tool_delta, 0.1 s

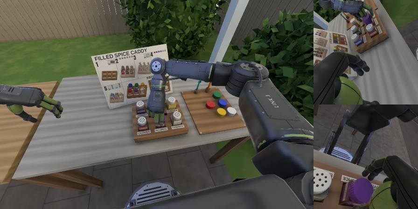R 15 467 318, 0 100 -1, -12 -1 -99, 60, tips 15 9 124, 24 84 125, 6 84 125, -10 40 66, -21 39 60. L -398 357 242, 0 100 -1, -94 0 -35, 61, tips 15 -9 125, 24 -85 126, 6 -85 125, -10 -40 66, -21 -39 60. Base. Head -11 50. Camera 569, 0 77 64, 100 0 0

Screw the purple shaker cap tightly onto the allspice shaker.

R499500500500500500494t500505500i500495500m500495500r500500500l500500500 L500500500500500500501t500500500i500500500m500499500r500500500l500500500 B500500500 E501500
